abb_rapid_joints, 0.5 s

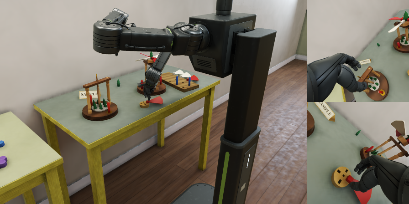R joints 83 -13 -130 83 58 -81 139, 449 62 903, 1 -7 -100, 88 -48 4, 29, tips 12 19 105, 20 60 105, 6 60 106, -8 34 55, -18 33 50. L joints 106 70 -97 122 73 -68 48, 496 250 1197, 0 0 -100, -99 16 0, 40, tips 13 -13 104, 20 -65 105, 6 -66 106, -9 -34 55, -18 -33 50. Torso joints 856. Base. Camera -509 995 1521, 63 -64 -44, -72 -70 0
T_ROB_R: MoveAbsJ [82.8,-12.7,-129.8,82.6,57.9,-81.1,138.9], vmax, fine, tool0;
T_ROB_R: g_MoveTo 28.6;
T_ROB_R: Set_thumb [12.2,18.8,104.7];
T_ROB_R: Set_index [20.1,59.8,105.4];
T_ROB_R: Set_middle [5.5,60.3,105.8];
T_ROB_R: Set_ring [-8.5,34.2,55.2];
T_ROB_R: Set_little [-18.0,32.8,50.0];
T_ROB_L: MoveAbsJ [106.1,69.8,-96.7,122.2,72.6,-67.7,47.7], vmax, fine, tool0;
T_ROB_L: g_MoveTo 40.5;
T_ROB_L: Set_thumb [12.7,-12.7,104.4];
T_ROB_L: Set_index [20.4,-65.4,105.2];
T_ROB_L: Set_middle [5.5,-66.0,105.6];
T_ROB_L: Set_ring [-8.5,-34.3,55.0];
T_ROB_L: Set_little [-18.2,-33.2,50.1];
Set_torso [855.9];
Set_base [0.0,0.0,0.0];

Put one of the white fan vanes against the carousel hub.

T_ROB_R: MoveAbsJ [96.1,9.3,-132.3,113.5,45.5,-76.5,137.7], vmax, fine, tool0;
T_ROB_R: g_MoveTo 29.9;
T_ROB_R: Set_thumb [12.3,18.0,104.7];
T_ROB_R: Set_index [20.1,60.4,105.3];
T_ROB_R: Set_middle [5.5,60.9,105.8];
T_ROB_R: Set_ring [-8.5,34.4,55.2];
T_ROB_R: Set_little [-17.3,33.2,49.4];
T_ROB_L: MoveAbsJ [106.0,69.9,-96.8,122.3,72.4,-67.5,47.8], vmax, fine, tool0;
T_ROB_L: g_MoveTo 40.0;
T_ROB_L: Set_thumb [12.8,-11.9,104.3];
T_ROB_L: Set_index [20.3,-65.0,105.1];
T_ROB_L: Set_ring [-8.6,-34.2,54.4];
T_ROB_L: Set_little [-18.0,-33.2,50.1];
Set_torso [857.2];
Set_base [-0.1,0.1,0.0];
